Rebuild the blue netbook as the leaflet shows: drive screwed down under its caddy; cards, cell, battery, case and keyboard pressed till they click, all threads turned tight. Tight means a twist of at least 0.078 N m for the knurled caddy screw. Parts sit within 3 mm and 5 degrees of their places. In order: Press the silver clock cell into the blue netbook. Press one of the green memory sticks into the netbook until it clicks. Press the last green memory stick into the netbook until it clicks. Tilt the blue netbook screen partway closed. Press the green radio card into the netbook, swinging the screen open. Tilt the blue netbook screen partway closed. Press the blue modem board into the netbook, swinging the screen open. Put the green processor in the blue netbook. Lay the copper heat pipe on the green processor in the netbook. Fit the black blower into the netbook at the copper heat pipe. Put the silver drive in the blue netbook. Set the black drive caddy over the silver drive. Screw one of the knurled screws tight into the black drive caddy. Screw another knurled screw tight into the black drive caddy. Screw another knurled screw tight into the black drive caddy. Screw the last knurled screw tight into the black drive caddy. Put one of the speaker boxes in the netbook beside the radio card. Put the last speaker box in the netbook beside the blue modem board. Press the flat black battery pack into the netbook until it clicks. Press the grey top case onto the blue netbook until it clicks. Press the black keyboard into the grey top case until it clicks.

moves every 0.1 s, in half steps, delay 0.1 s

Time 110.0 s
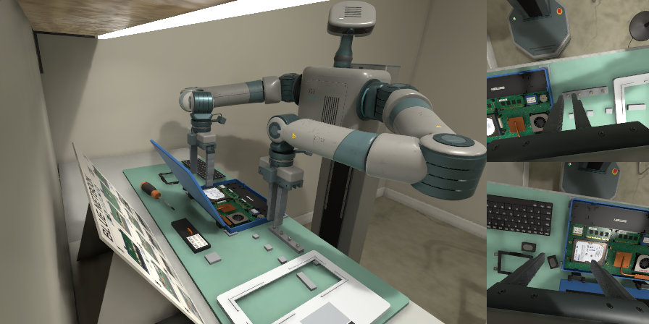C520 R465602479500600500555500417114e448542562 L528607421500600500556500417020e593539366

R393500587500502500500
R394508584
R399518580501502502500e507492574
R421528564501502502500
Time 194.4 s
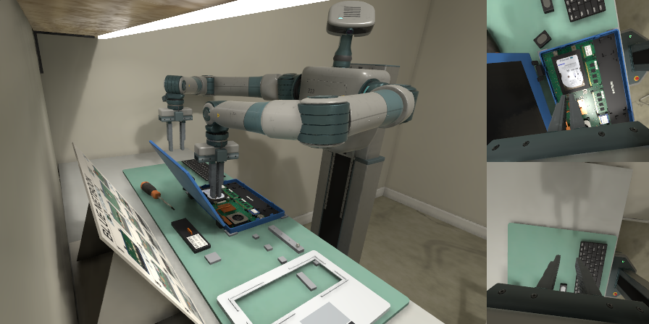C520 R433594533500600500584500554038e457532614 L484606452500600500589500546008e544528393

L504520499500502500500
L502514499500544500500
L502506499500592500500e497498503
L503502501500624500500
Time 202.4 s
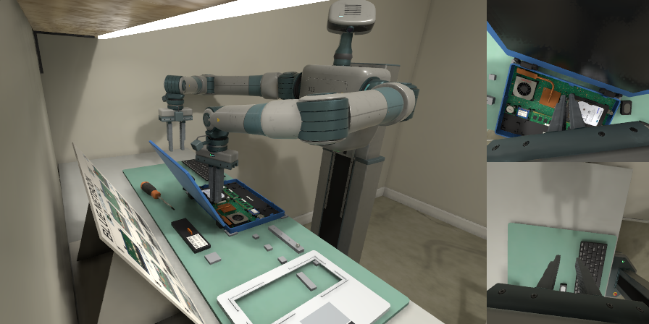C520 R434594533500600500584500554038e457531614 L484609452500600500417500556008e544526394

L502500499500642500500e497496503
L502500499500642500500
L502500499500642500500
L502500499500642500500
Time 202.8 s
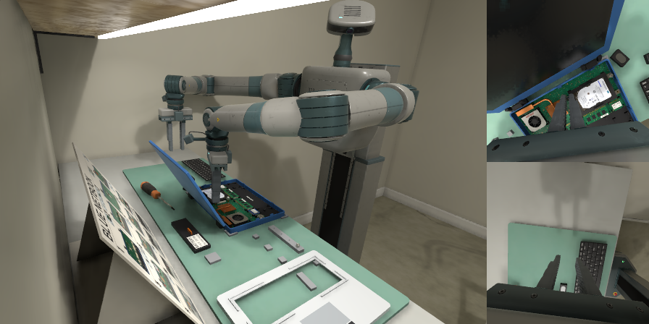C520 R434594533500600500584500554038e457532614 L484609452500600500488500599008e544525394

L502500499500640500500e498496501
L502500499500612500500
L502500499500566500500
hold
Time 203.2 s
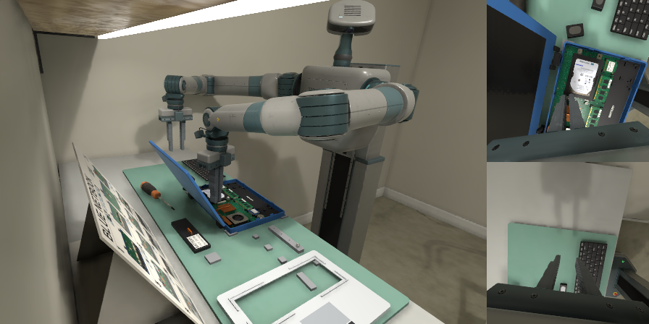C520 R433594533500600500584500554038e457532614 L484609452500600500560500580008e544524394

hold
hold
L502498499500500500500
hold
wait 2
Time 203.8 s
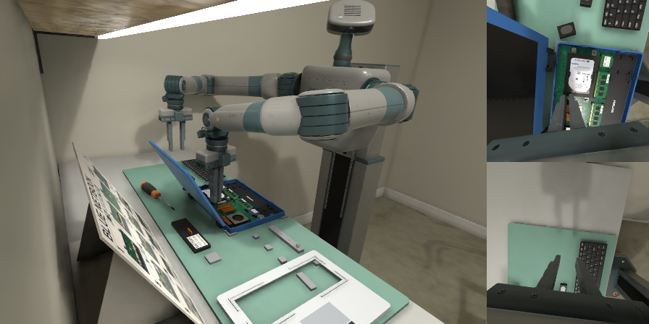C520 R433594533500600500584500554038e457532614 L484609452501600500565500576008e544524394

hold
L502498499501454502510
L502500499501408502505
L504500499501374502500e499502498
L504500501500364500500
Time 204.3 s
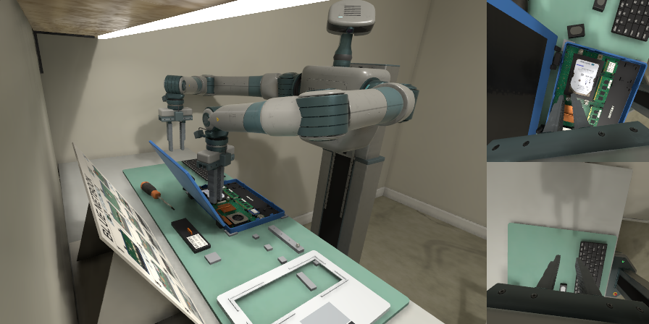C520 R433594533500600500584500554038e457532614 L484609452500600500546500589013e544525394

L504498501500360500500
L503498501500358500500
L502498499498358501500e497506503
L502498499500358500500
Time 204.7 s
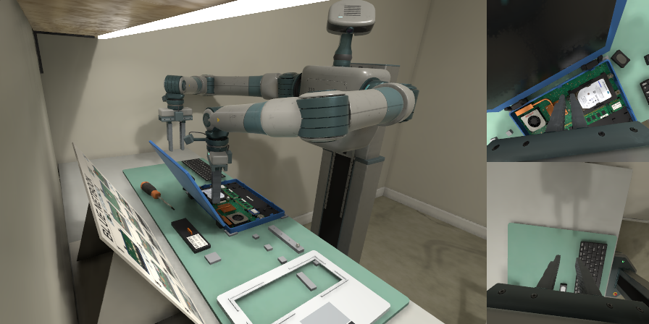C520 R433594533500600500584500554038e457532614 L484609452500600500466500594013e544525394

L503498501500358500500e497500503
L503498501500358500500
L504498499500358500500
L504498499500358500500e500508500
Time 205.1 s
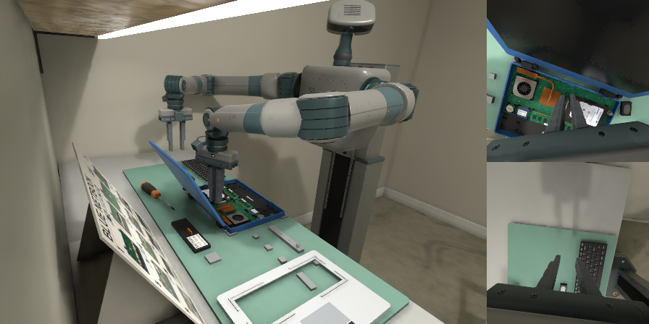C520 R433594533500600500584500554038e457531614 L484609452500600500403500526013e544525394

L504498499500358500500
L502498499500358500500e497504503
L502498499500358500500
L502498499500358500500
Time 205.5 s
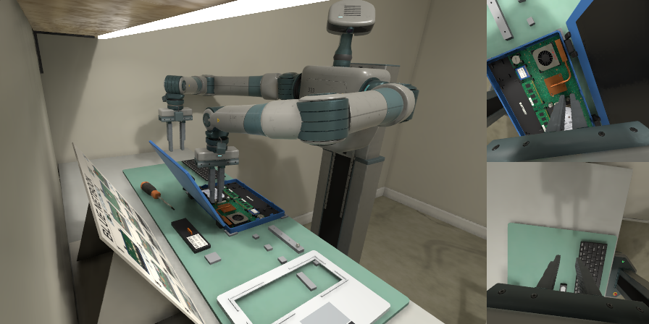C520 R433594533500600500584500554038e457532614 L484609452500600500411500454013e544526394

L503498501500358500500e497506503
L502498499500358500500
L502498499500358500500
L502498499500358500500e497504503
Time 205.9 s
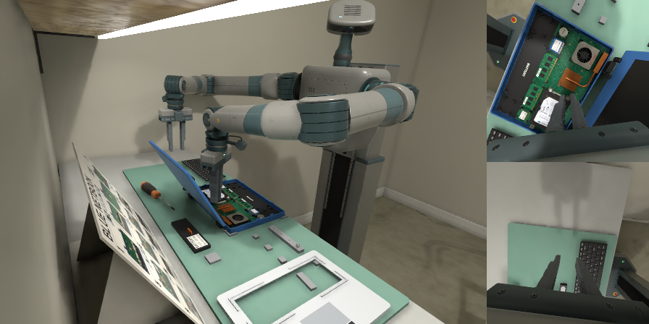C520 R433594533500600500584500554038e457532614 L484609452500600500477500403013e544527394

L504498499500358500500
L504498501500358500500
L504498501501358502500e497506503
L502500499501358502500
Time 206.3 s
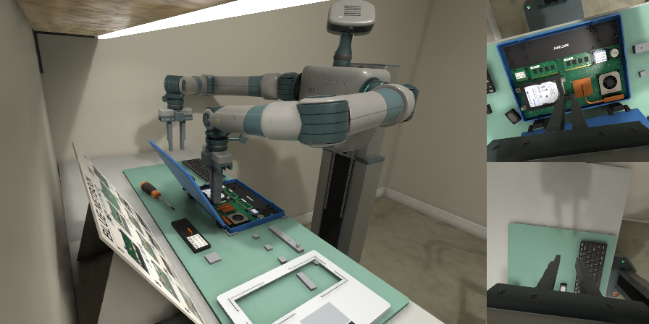C520 R433594533500600500584500554038e457532614 L484609452500600500558500419013e544528394

L502500499500362500500
L502498499500426500500
L503498501500518500487e497500503
L503498501500594500500
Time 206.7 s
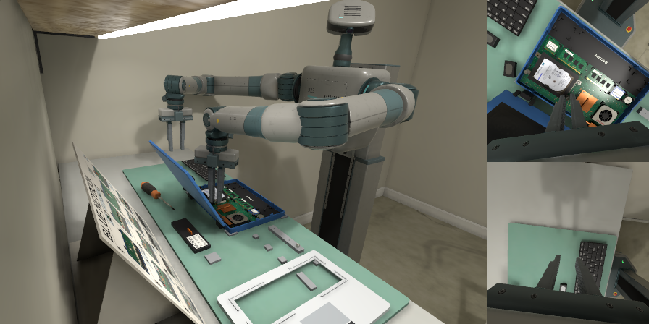C520 R433594533500600500584500554038e457532614 L484609452500600500598500481013e544529393

L503498501500630500500
L503498501500640500500e500494500
L504498501500642500500
L504498501500642500500
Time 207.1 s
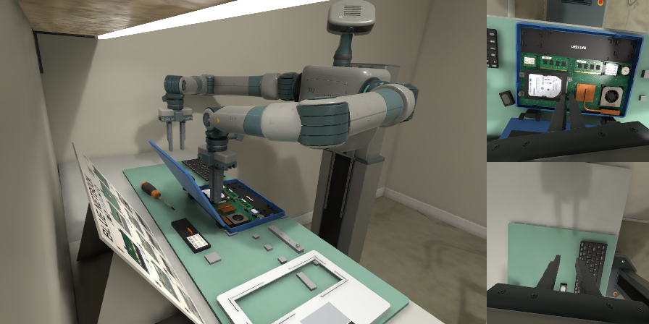C520 R433594533500600500584500554038e457532614 L484609452500600500567500426008e544528394

L504498499500642500500e497498503
L504498499500642500500
L504498499500642500500
L504498499498642501500e495494504
